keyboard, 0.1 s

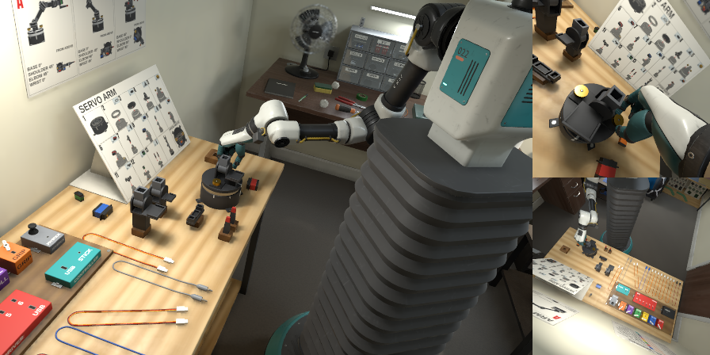R -3 662 1046, -1 100 3, -98 -2 20, 7, tips 7 30 124, 21 61 126, 7 44 69, -10 41 63, -21 41 56. Base. Camera 758, 10 55 83, 99 -17 0

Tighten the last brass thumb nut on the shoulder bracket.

> x7 thumb 2 0 -1
